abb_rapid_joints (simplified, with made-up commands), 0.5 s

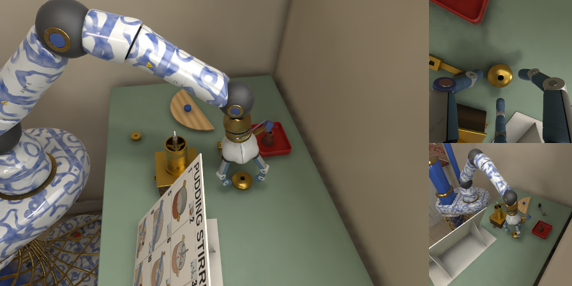R joints 37 39 -10 81 8 52 79, 473 -399 52, 10 -11 -99, -62 -78 2, 71, tips 0 -43 146, 38 22 147, -37 21 146. Torso joints 488. Base. Camera 83 -666 699, 48 45 -75, 72 -69 4
MoveAbsJ [37.4,38.8,-10.0,81.3,7.8,52.0,79.2], v10, fine, tool0;
g_MoveTo 70.7;
Set_thumb [0.0,-43.4,146.5];
Set_index [37.8,22.2,146.5];
Set_middle [-37.1,21.4,146.3];
Set_torso [488.0];
Set_base [0.0,0.0,0.0];

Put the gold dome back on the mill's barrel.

MoveAbsJ [38.4,48.4,-9.8,70.1,8.0,61.9,79.6], v100, fine, tool0;
g_MoveTo 61.2;
Set_thumb [0.0,-38.4,146.5];
Set_index [33.8,19.2,146.5];
Set_middle [-33.1,19.4,146.3];
Set_base [-0.1,0.0,0.0];
